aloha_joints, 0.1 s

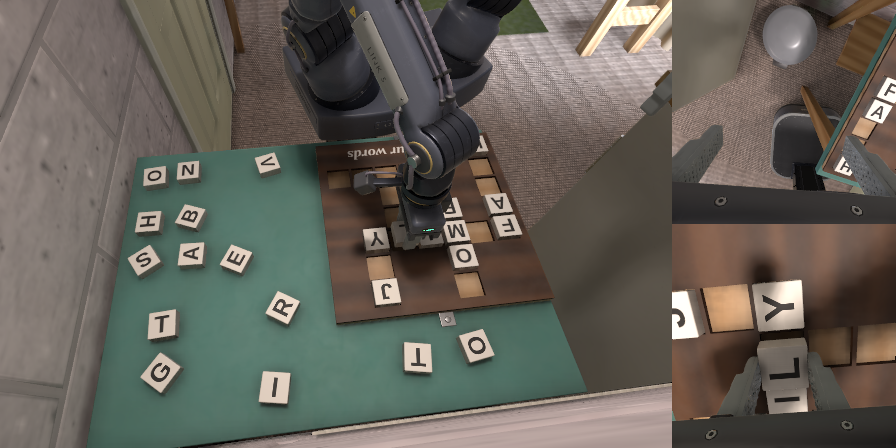R joints -13 31 -11 100 -19 52 121, 470 -198 50, 0 -1 -100, -96 27 0, 41. L joints -17 25 -7 73 -17 87 13, 501 201 244, 0 0 -100, 0 -100 0, 110. Torso joints 482. Base. Camera 697 -434 615, -44 20 -88, 38 92 1
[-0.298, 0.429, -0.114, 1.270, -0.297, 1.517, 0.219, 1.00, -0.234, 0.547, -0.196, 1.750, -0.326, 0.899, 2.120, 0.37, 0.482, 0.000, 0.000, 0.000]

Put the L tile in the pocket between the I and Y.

[-0.298, 0.429, -0.114, 1.270, -0.297, 1.517, 0.219, 1.00, -0.226, 0.559, -0.200, 1.759, -0.326, 0.875, 2.117, 0.30, 0.482, 0.000, 0.000, 0.001]
